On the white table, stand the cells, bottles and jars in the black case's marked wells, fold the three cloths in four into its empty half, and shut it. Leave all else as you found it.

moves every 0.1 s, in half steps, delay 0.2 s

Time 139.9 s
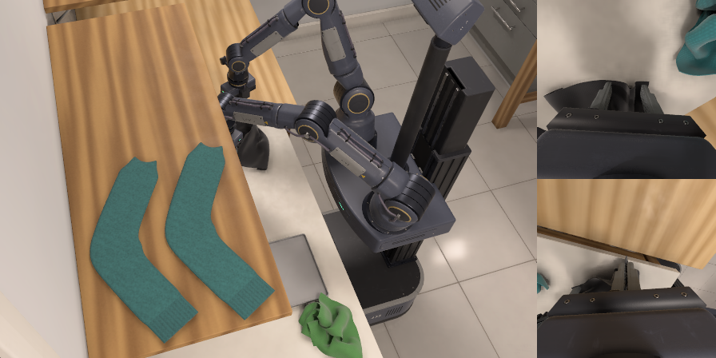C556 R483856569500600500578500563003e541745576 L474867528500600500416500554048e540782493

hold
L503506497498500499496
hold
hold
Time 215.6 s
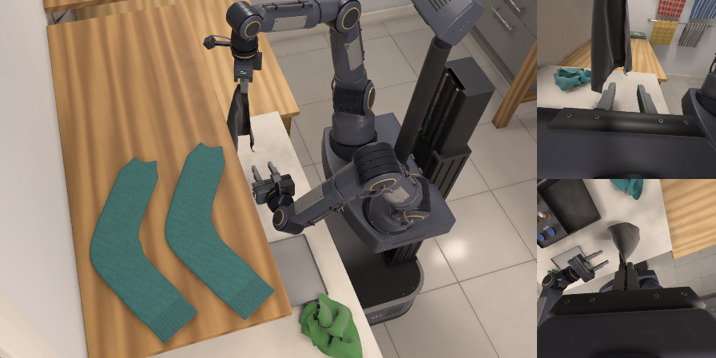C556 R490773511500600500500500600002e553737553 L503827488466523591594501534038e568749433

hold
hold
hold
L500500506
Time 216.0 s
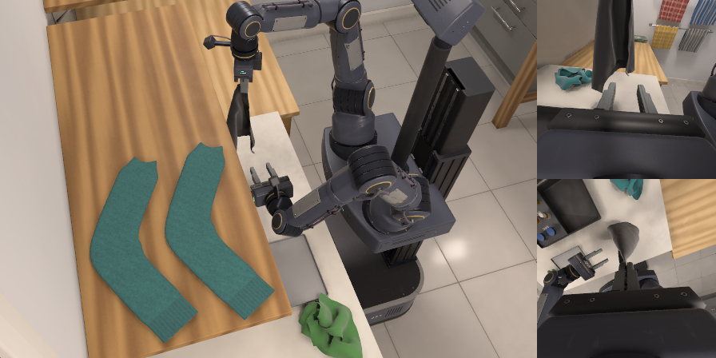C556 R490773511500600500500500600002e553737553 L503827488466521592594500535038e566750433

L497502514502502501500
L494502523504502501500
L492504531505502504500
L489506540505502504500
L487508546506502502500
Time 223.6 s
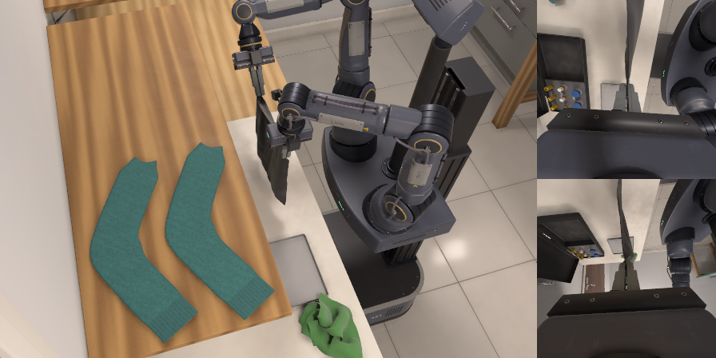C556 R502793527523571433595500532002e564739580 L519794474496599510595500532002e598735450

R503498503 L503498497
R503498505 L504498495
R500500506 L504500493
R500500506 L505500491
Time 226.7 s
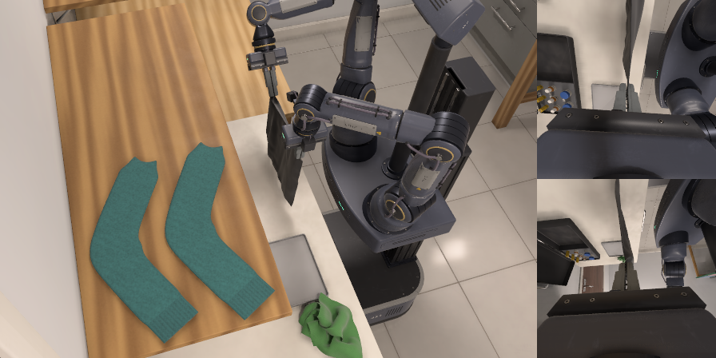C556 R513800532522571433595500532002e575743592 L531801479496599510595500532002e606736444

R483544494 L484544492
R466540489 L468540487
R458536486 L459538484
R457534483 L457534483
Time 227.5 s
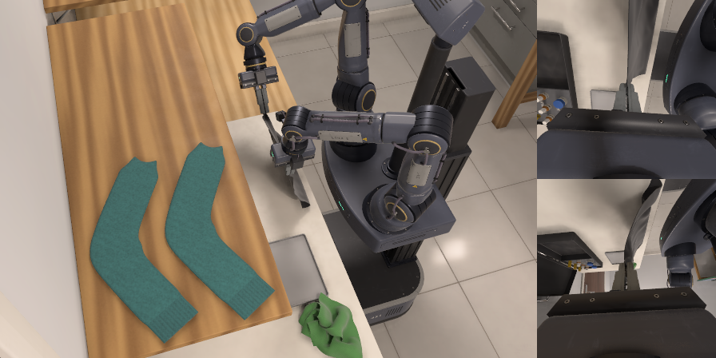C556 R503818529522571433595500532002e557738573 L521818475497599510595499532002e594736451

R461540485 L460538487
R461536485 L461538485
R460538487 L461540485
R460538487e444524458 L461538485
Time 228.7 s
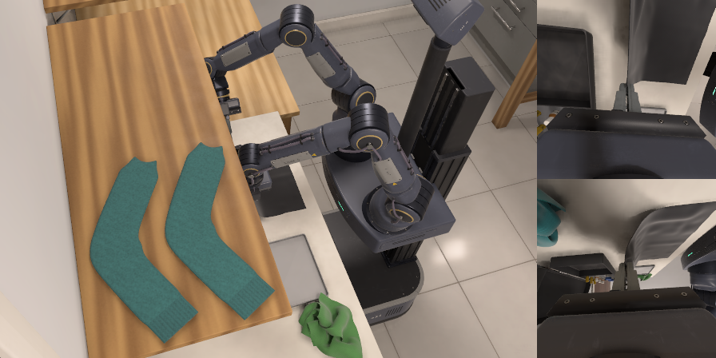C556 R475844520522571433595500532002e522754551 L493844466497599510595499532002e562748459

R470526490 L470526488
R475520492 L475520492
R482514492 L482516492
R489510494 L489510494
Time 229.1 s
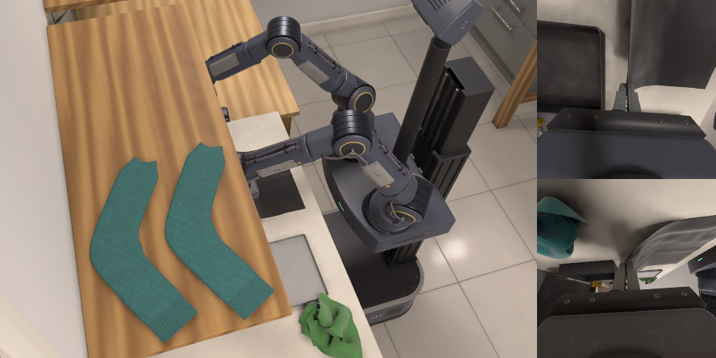C556 R468850517522571433595500531002e515760549 L486851463497599510595499532002e555753458

R495504496 L495504496
R500500500
R502498501
hold
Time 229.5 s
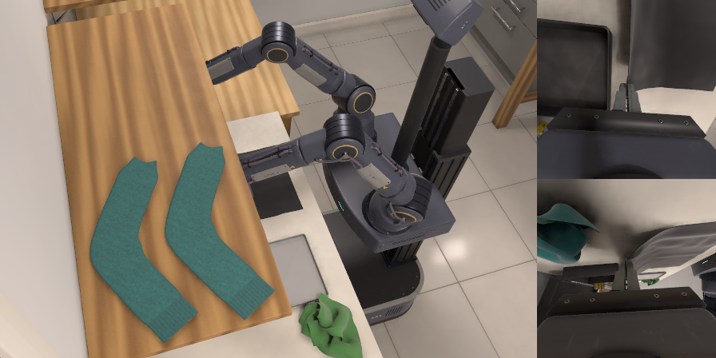C556 R465852516522571433595500531002e513762548 L483853463497599510595500532002e553755458

hold
hold
R508494503 L508496501499500502500
R513492504 L514492503
R521488505499500502500 L521486507499500504500e517486512
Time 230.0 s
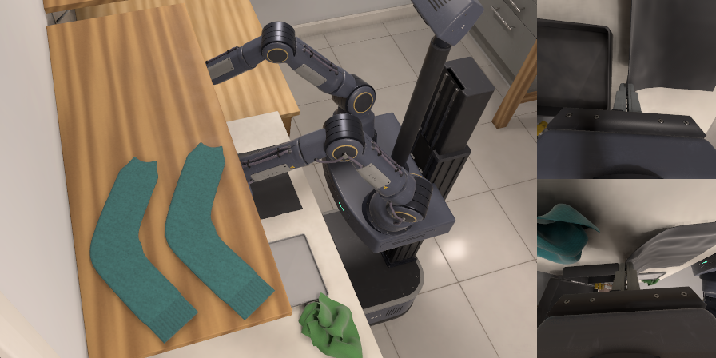C556 R465852516522571433595500531002e514761548 L484853463497599510595500532002e553754458

R525484506 L525484506
R532478511499500502500 L532480511499500504500
R538480513499500502500 L537480510498500506500
R544482513499500504500 L544482515498500506500
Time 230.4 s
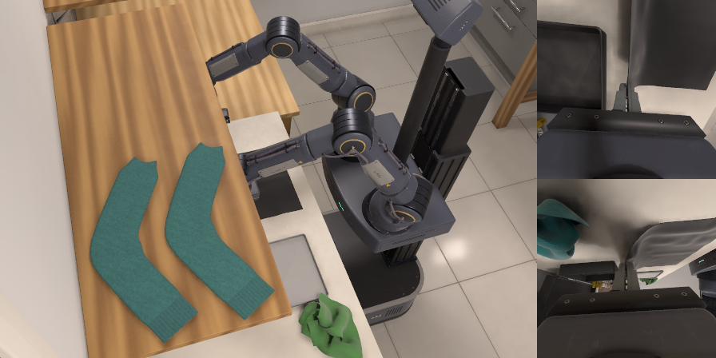C556 R470849518521570432595502531002e518757550 L489850464494599509595503532002e559750460

R546486513e532472511 L548486514496500505500
R549492517499500504500e530474510 L550492515496500507500
R549496517499500504500 L550496515497500508500
R549498517499500504500 L551498517497500508500
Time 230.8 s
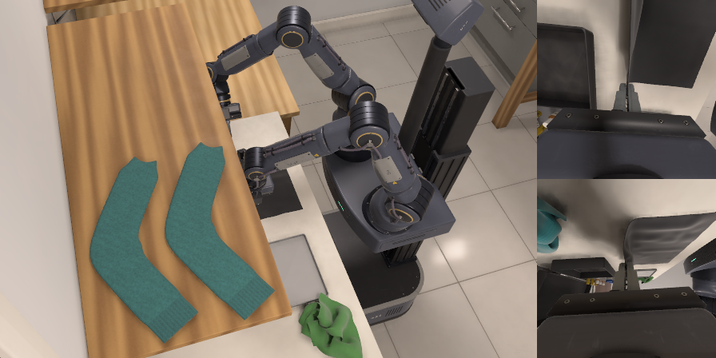C556 R480846521519570431595504531002e525751553 L498847468489599507594508532002e569744461

R549500517501500504500 L549500517497500508500
R550508515501498504500 L548508514498502506500
R548514514499498504500 L548514514498500506500
R545518515499500504500 L546520513498500506500
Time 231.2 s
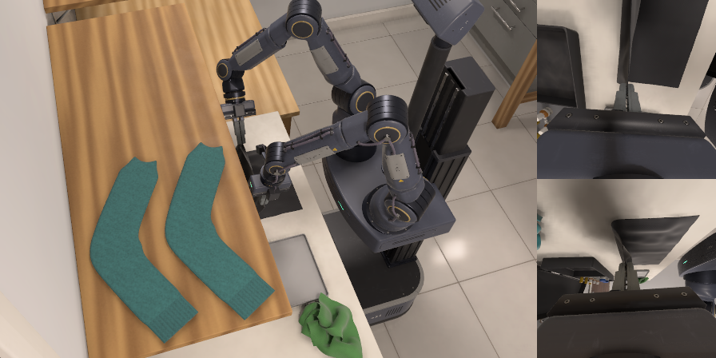C556 R490847525517570431595508531002e531747558 L508848471484599505594514531002e577740461

R545520515 L545520515497500508500
R545522515499500502500 L546522513497500508500
R544524515499500504500 L544522513498500506500
R542528512 L542526514498500506500
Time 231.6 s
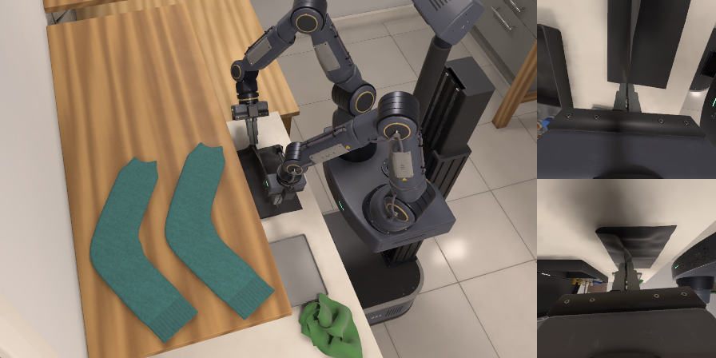C556 R500852528516570430595510531002e534745561 L518852474479598504593519531002e583738462

R538530513501500504500 L540530511498500506500
R534532511 L537534510498500506500
R532530511499500502500 L533532509498500506500
R527526509499500502500 L527528509
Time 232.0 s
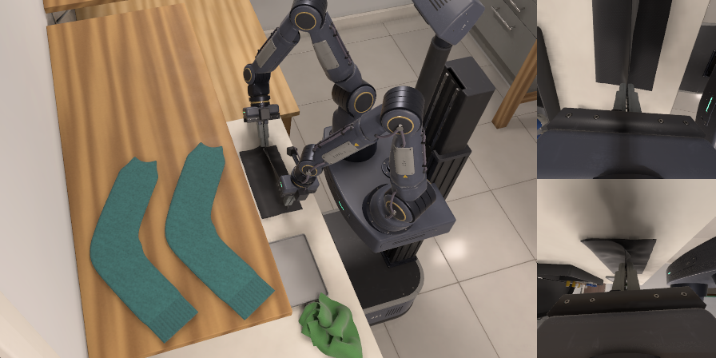C556 R508858531514570430594513531002e532746564 L526859477475597502592523531002e584738467

R521520505 L521522505499500502500
R516516503 L516518503
R512510502 L512514502499500502500
R506504502
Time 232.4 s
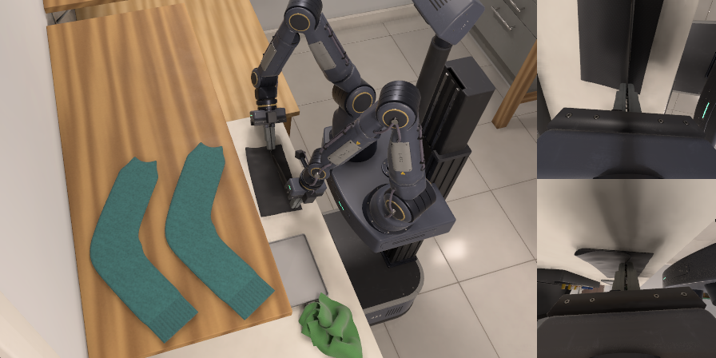C556 R512863532513570430594513531002e529748565 L530864479473596502592525531002e583739471

hold
hold
hold
hold
R503498499500500500500
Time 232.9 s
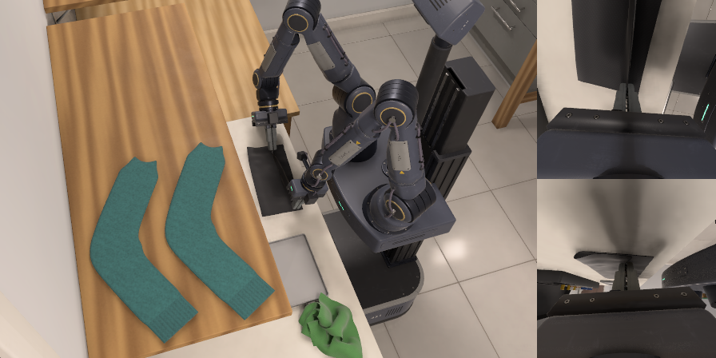C556 R513864532513569429594514531002e529749565 L531865479473596501592526531002e582739472

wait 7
R503498499500500500510 L502500501500500500510
R502500501500500500508 L502498501500500500508
R502500501501500503500 L503498499
hold
hold
L502498501500500500497
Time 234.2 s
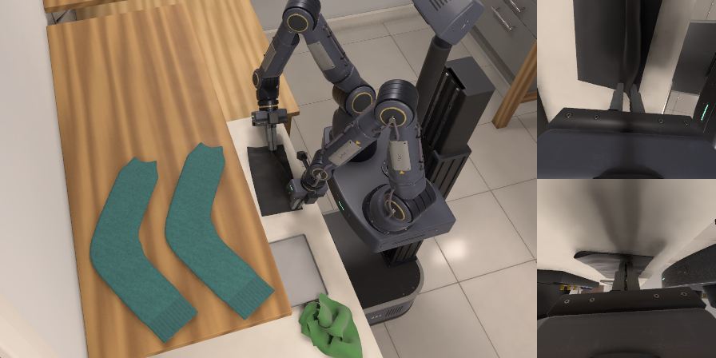C556 R513864532513570430594514531012e529749565 L531865479473596501592525531011e582739472

R502498501500500500497
L503500499499500502506
R501500498500500500506 L501500498
R501500498
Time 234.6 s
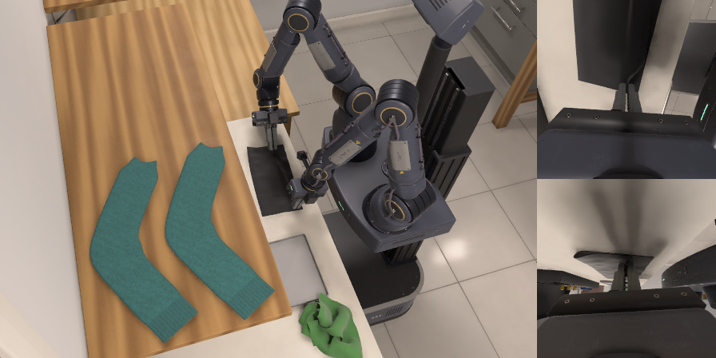C556 R513864532513570430594514531004e529749565 L531865479473596501592525531004e582739472

hold
hold
hold
hold
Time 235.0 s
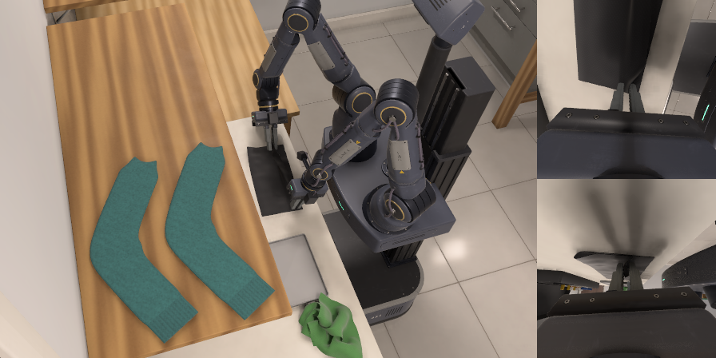C556 R513864532513570430594514531010e529749565 L531865479472596501591526531009e582739473

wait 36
R503498499500500500518 L503498499502500501518
R503496499
R503494499500500500527 L503498499500500500527
L502496501
R502496501
hold
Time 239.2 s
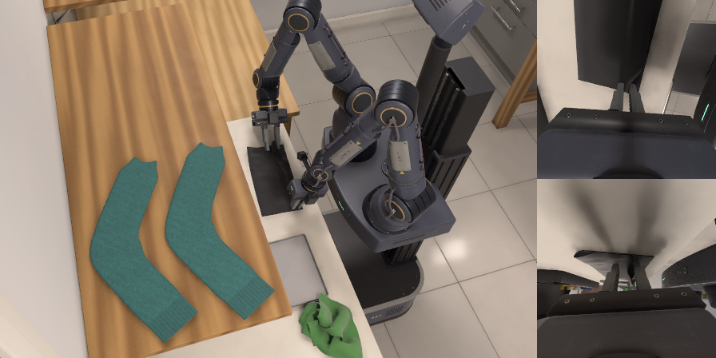C556 R513863532513570430594514531037e530748565 L531865479472596501591526531022e583739472

hold
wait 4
R508496501 L508498501
R514494503 L514498503
R521492505 L519494506
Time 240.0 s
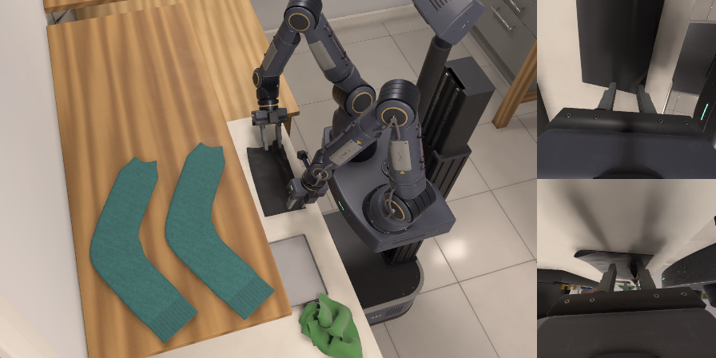C556 R513863532513570429594514531037e530748565 L531865479472596501592526531036e583739472

R527490509 L523490508
R526480511 L525482506
R523472512 L521472505
R517464512 L518460504
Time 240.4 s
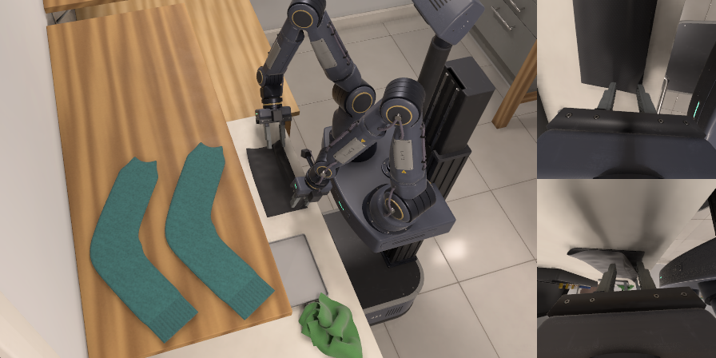C556 R517861534513570429594514531037e535745568 L535863480472596501592526531036e589737472

R511460510502498501503 L513456498501500498500
R504464508509490503500 L508462488501494496500
R497470503515482505507 L505468479501490492500
R491476501518478508500 L501474471499486489500
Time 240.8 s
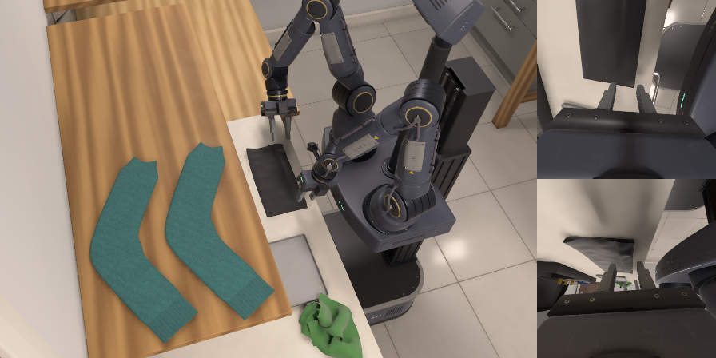C556 R520854537513571430594514532037e547741572 L538855480473596502592525532036e599735466

R487478500520478509503 L500478468502484488500
R485478499522478510500 L501480466502486488500
R485478499522478510504 L501480466502486488500
R485480499520478509500 L500480468499486489500
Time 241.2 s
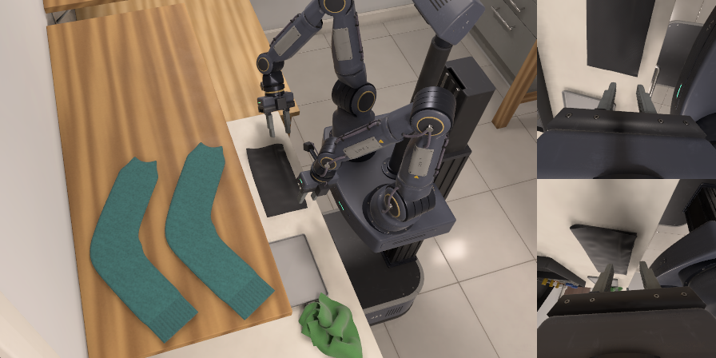C556 R518848537519581444586513549047e555739573 L538850474481598500589517541036e601734460

R485478499521476507504 L500478468499484489500
R488478498521478507500 L500478468501484490500
R487478500520478509503 L501480466501486490500
R487480500518480508500 L502482469501488490500
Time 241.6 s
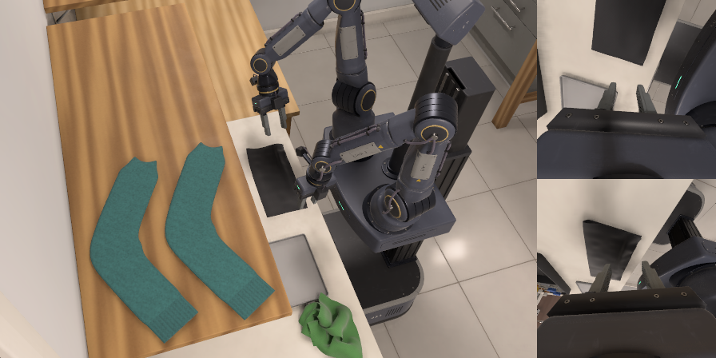C556 R514844537522590461576509564055e557738573 L538845467489599499586510551036e602734456

R489482501517482506500 L500482475501488490500e496500501
R490484499515484505500 L501484479501490492500
R492486499511486504500 L501488484500492494500
R496490501508490503500 L501490485499494496500
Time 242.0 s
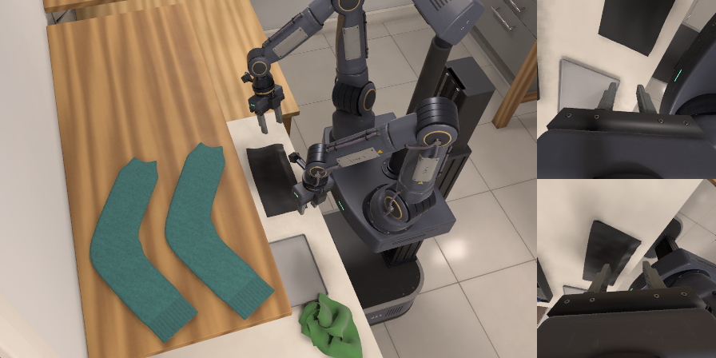C556 R511840537522595477565503576058e558738572 L538841461497600500581503559036e601734455

R497494501506494502503 L501494490499496496500
R500496500504496501500 L502496494
L503498499
hold
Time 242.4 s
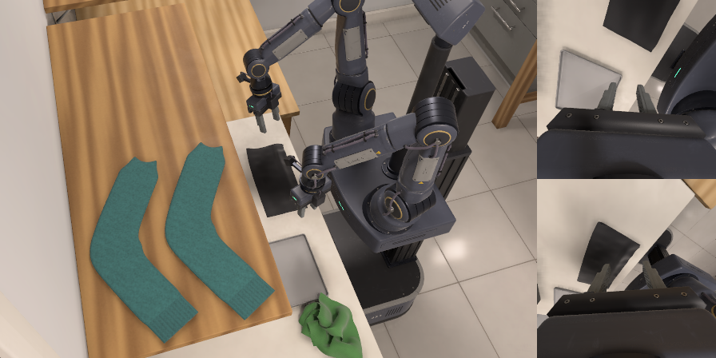C556 R510838537521596484560500580058e558737570 L538840458501600500578500562036e600734455

hold
hold
hold
R504500495501496503500 L501498496500496500500
R503504491501490504505 L500498494500494500503
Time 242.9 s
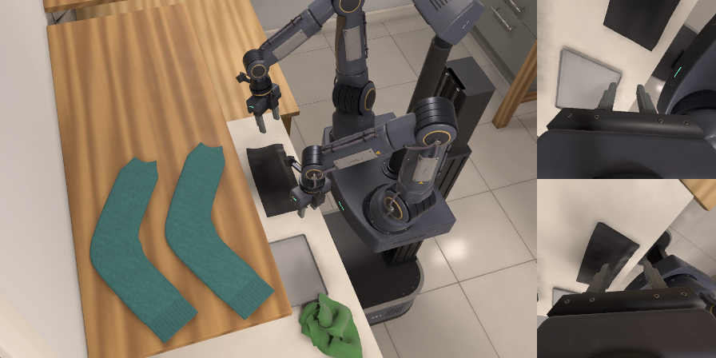C556 R510838537521596484560500580061e558737570 L538840458500600500578500562036e601734455

R504506482500484506500 L501496490500492500500
R505508479502480507505 L501496485500488500504
R507510473503474509500 L500494481499486502500
R506512468502470511505 L499494477499484502500
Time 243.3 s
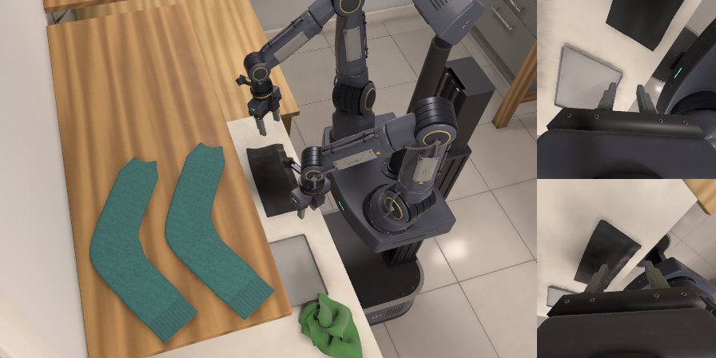C556 R510839534519597487552501585070e557737569 L538839457501600500575500566039e601734455

R508512465502468511500 L499494477500482500500
R505512466503468509505 L499494477500482500504
R505512466501468509500 L498494476500482500500
R505512468501468511505 L497494478500484500500
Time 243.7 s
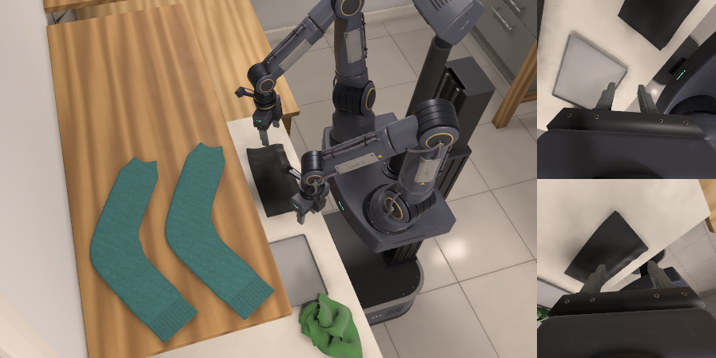C556 R511842527514599493532502595080e555737564 L537838452500600500566500575044e601735453

R505514468502468511500 L499494478500482500500
R507512466502468511506e500498468 L501494479500482500504
R507512466503470511500e499498470 L499492477500484500500
R505514466501470511503e496500473 L498492476499482502503
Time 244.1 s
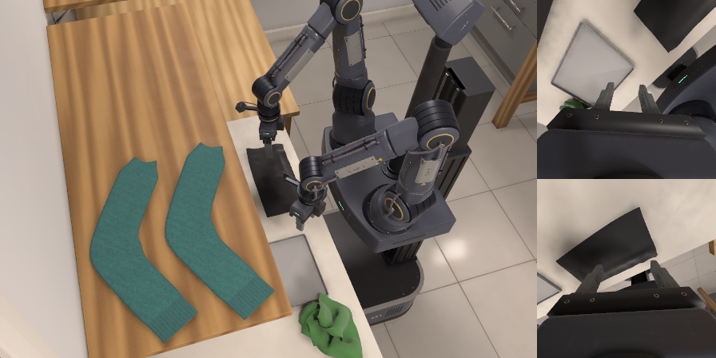C556 R512845520508600497508502600091e554737559 L536837447500600500556500583048e601735453

R505518468501472509500 L499492470499480502500
R505520472502476507500 L501492465500478500503e497500501
R508528475501482504500 L505492453500472500500e496500501
R509534480499486502500 L508490446498468499503e497502495
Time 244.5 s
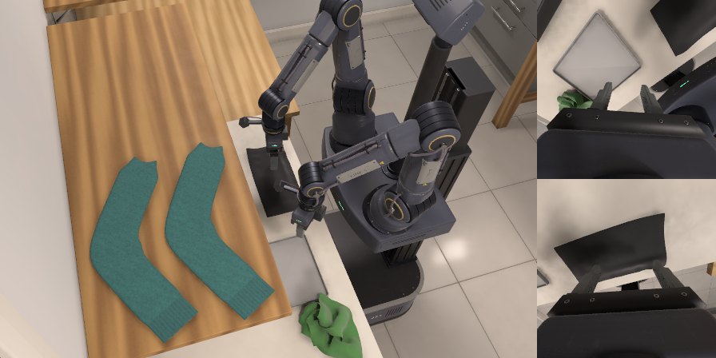C556 R513849513501600500486500599094e553737552 L536835441500600500544500590054e601735452

R508538482500488500500 L508488439500466500500e499502491
R506536481500490500500 L508490439500468500500
R506532483498492499500 L507490448500472500500
R506526487498492499500 L508492458498476499503
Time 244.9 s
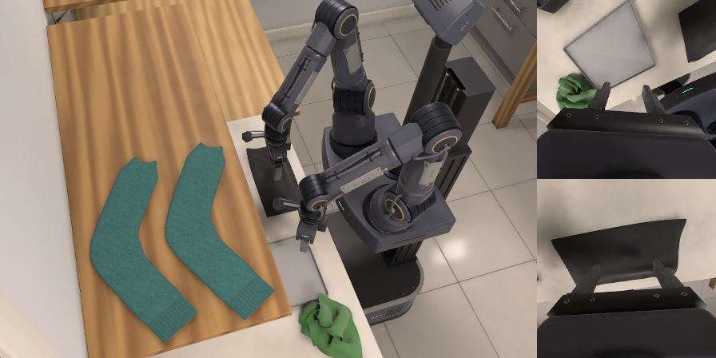C556 R514857508500600500475500597094e549739544 L537834429500600500521500598057e600735450

R505520491500494500500 L506492468498482499500
R504514495500496500500 L506494477500486500500
L502496488
R502500501
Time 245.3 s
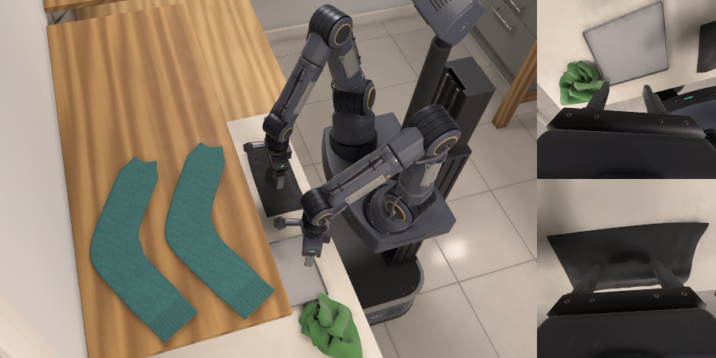C556 R515862505500600500470500596094e546741540 L538832420500600500505500600060e599735450

L501500503
hold
hold
hold
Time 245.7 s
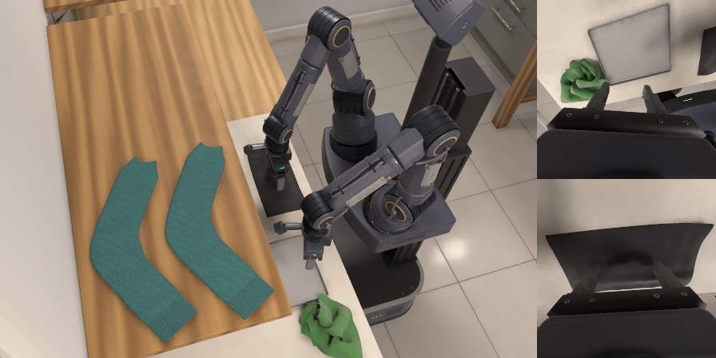C556 R515863505500600500470500595094e546741540 L538832419500600500503500600060e599735450

L501498503
R499500502
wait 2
R502498501
hold
R502500501
R501504503
R501506503
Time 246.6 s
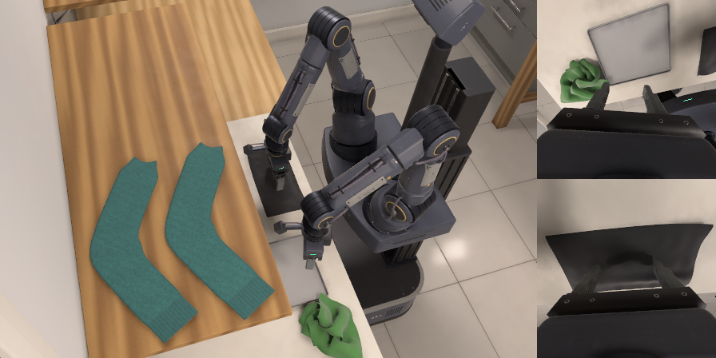C556 R515863505500600500470500595094e546741539 L538832419500600500503500600060e599735450

R502506501
R504506501
R504506501
R502508501
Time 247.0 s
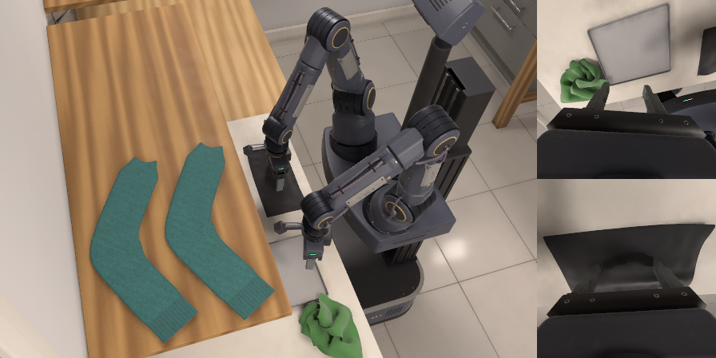C556 R515864505500600500470500595094e545741538 L538832419500600500503500600060e599735450

R501508503
R501506503
R502506501
R502506501
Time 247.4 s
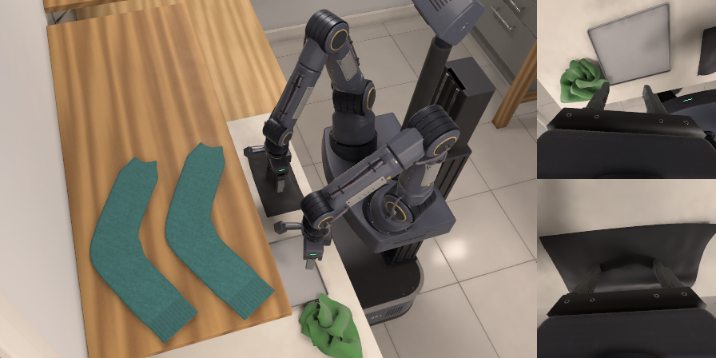C556 R515866506500600500470500595094e544742537 L538832419500600500503500600060e599735450

R502506501
R502500501
hold
hold
hold
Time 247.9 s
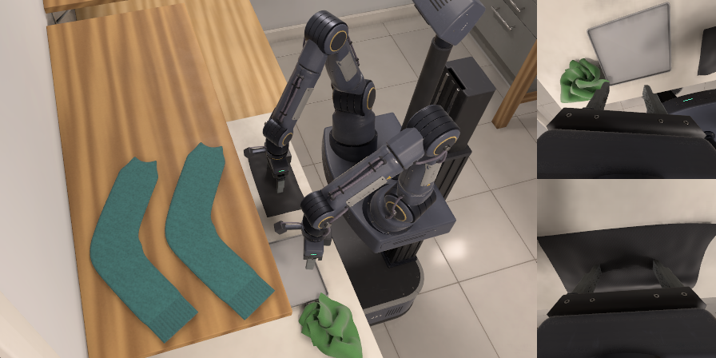C556 R515867505500600500470500595094e544742537 L538832419500600500503500600060e599735450

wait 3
R502502501
hold
R502504501
R502504501500500500490
R502504501500500500490
R502504501500500500490
hold
hold
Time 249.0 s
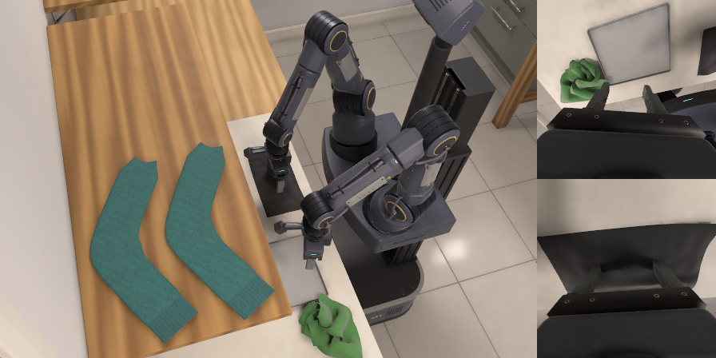C556 R515867505500600500470500595086e544742537 L538832419500600500503500600060e599735450

hold
R501504503500500500493
hold
hold
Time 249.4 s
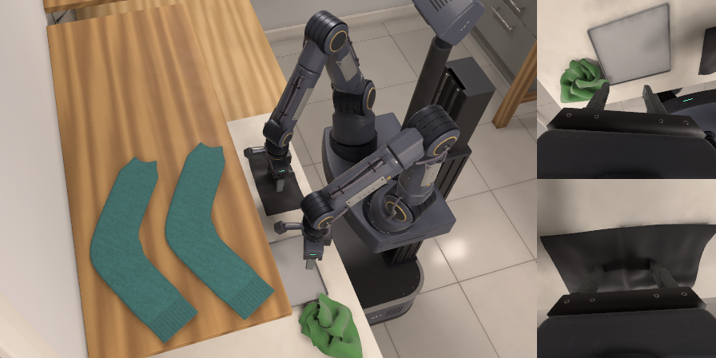C556 R515867505500600500470500595078e544742537 L538832419500600500503500600060e599735450

hold
R501504503500500500491
hold
hold
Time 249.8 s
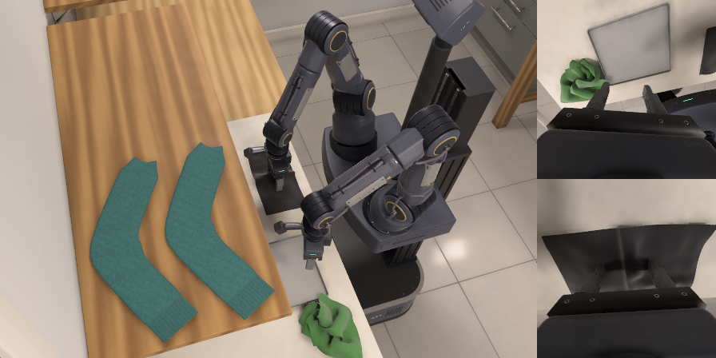C556 R515867505500600500470500595070e544742537 L538832419500600500503500600060e599735450

hold
R501504503500500500492
hold
hold
hold
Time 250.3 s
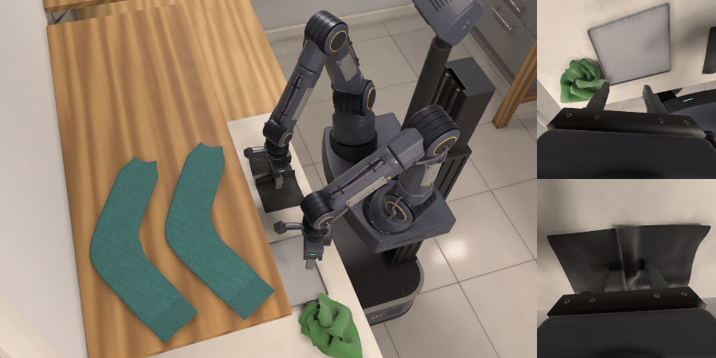C556 R515867505500600500470500595062e544742537 L538832419500600500503500600060e599735450

R501504503500500500492
hold
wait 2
R502504501500500500490
R502504501500500500490
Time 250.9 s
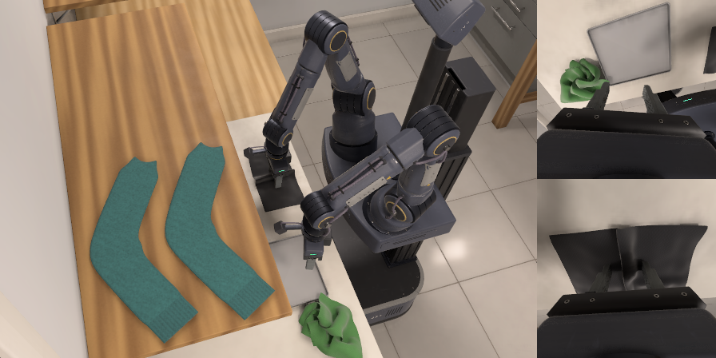C556 R515867505500600500470500595054e544742537 L538832419500600500503500600060e599735450

hold
hold
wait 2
R501504503500500500493
hold
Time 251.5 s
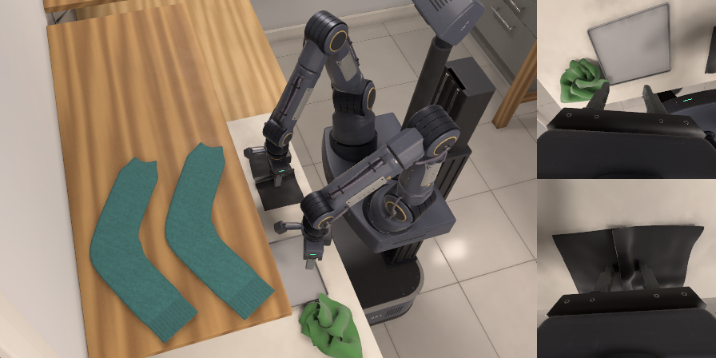C556 R515867505500600500470500595045e544742537 L538832419500600500503500600060e599735450

hold
hold
R501502503500500500492
hold
R501504503
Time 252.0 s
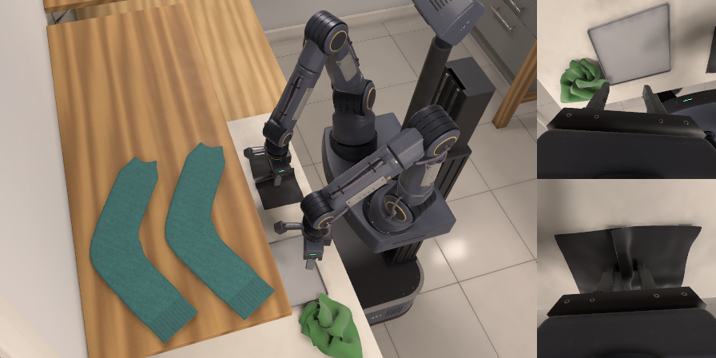C556 R515867505500600500470500595032e544742537 L538832419500600500503500600060e599735450

hold
R501504503500500500490
R502504501500500500490
hold
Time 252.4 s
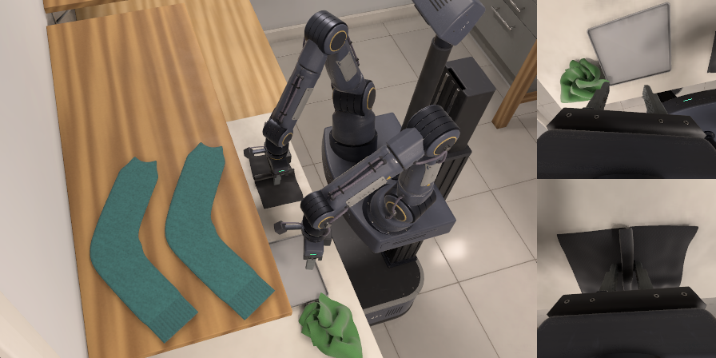C556 R515867505500600500470500595024e544742537 L538832419500600500503500600060e599735450

hold
R501504503500500500493
hold
hold
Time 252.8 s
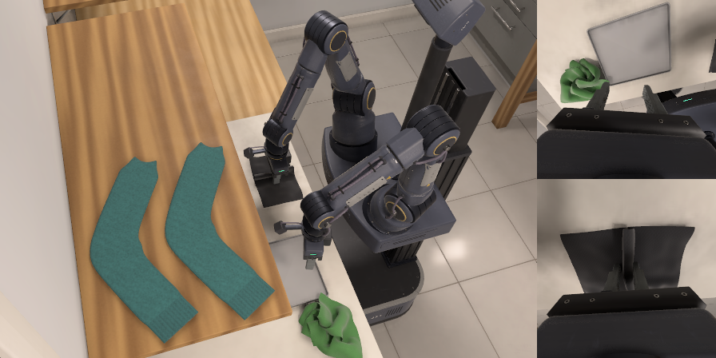C556 R515867505500600500470500595014e544742537 L538832419500600500503500600060e599735450

hold
R501502503500500500493
R501504503500500500493
hold
hold
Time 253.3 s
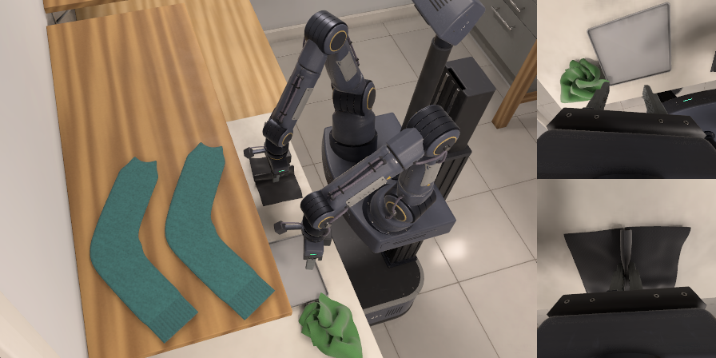C556 R515867505500600500470500595006e544742537 L538832419500600500503500600060e599735450

hold
hold
hold
hold
hold
hold
hold
hold
hold
hold
hold
hold
hold
R501502503
hold
R501504503
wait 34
R502494501
R501490503
R501482503
R502472501
R502462501
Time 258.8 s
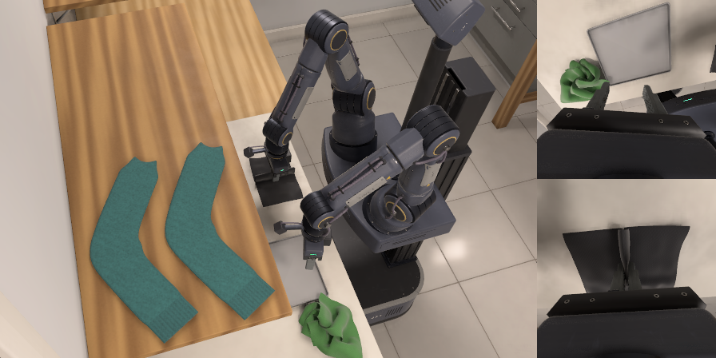C556 R515865506500600500470500595006e545742539 L538832419500600500503500600060e599735450

R502456501
R500450500
R496448501
R490448499
